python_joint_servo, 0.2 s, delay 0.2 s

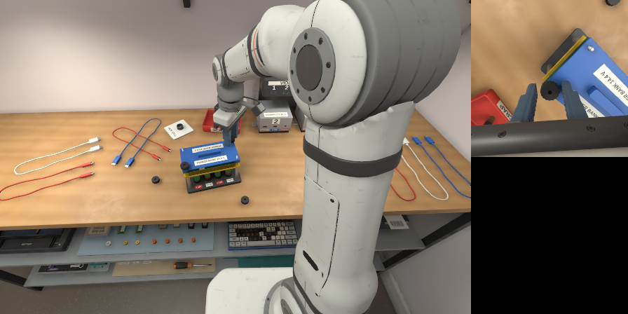R joints -20 14 108 0 58 139, 501 156 117, 1 0 -100, -87 49 -1, 33. Torso joints 372. Base. Camera 3 149 582, 67 -1 -74, -1 -100 0
arm.servo_j([-0.340, 0.237, 1.884, 0.000, 1.012, 2.422])
arm.gripper.move(0.033)
torso.move(0.372)
base.move(0.000, 0.000, 0.000)

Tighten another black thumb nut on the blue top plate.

arm.servo_j([-0.340, 0.241, 1.879, -0.001, 1.017, 1.488])
